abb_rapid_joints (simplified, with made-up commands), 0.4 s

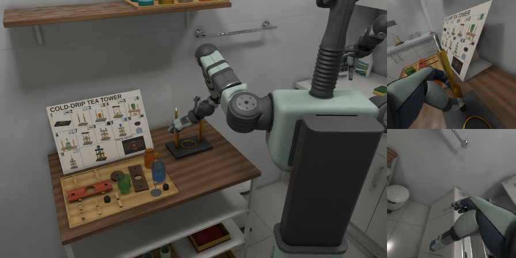R joints 164 52 57 126 75 -16 -20, 418 -238 428, 0 0 -100, 100 0 0, 81, tips 13 -10 103, 18 89 104, 3 90 105, -11 90 102. L joints 116 23 12 105 63 15 109, 464 448 128, 48 23 -84, 42 -91 -1, 34, tips 13 -15 105, 20 -62 106, 5 -62 105, -8 -34 55. Torso joints 757. Base. Camera -768 360 879, 85 1 -52, 1 -100 0
T_ROB_R: MoveAbsJ [163.5,51.9,57.5,126.2,75.1,-15.9,-19.9], v10, fine, tool0;
T_ROB_R: g_MoveTo 80.6;
T_ROB_R: Set_thumb [12.5,-10.3,103.3];
T_ROB_R: Set_index [17.8,89.0,104.3];
T_ROB_R: Set_middle [3.3,89.6,105.3];
T_ROB_R: Set_ring [-10.6,89.9,102.2];
T_ROB_L: MoveAbsJ [115.7,22.8,12.1,105.2,62.8,14.6,108.8], v10, fine, tool0;
T_ROB_L: g_MoveTo 34.4;
T_ROB_L: Set_thumb [12.9,-15.5,104.7];
T_ROB_L: Set_index [20.2,-62.5,105.5];
T_ROB_L: Set_middle [5.4,-62.5,104.9];
T_ROB_L: Set_ring [-8.2,-33.6,55.1];
Set_torso [757.3];
Set_base [0.0,0.0,0.0];

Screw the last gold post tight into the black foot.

T_ROB_L: MoveAbsJ [116.4,23.7,11.0,107.2,61.4,17.7,107.2], v20, fine, tool0;
T_ROB_L: g_MoveTo 11.1;
T_ROB_L: Set_thumb [13.0,-29.0,104.7];
T_ROB_L: Set_index [20.2,-49.3,105.6];
T_ROB_L: Set_middle [5.3,-50.9,105.0];
T_ROB_L: Set_ring [-8.2,-33.6,55.3];
Set_base [0.0,-0.1,0.0];
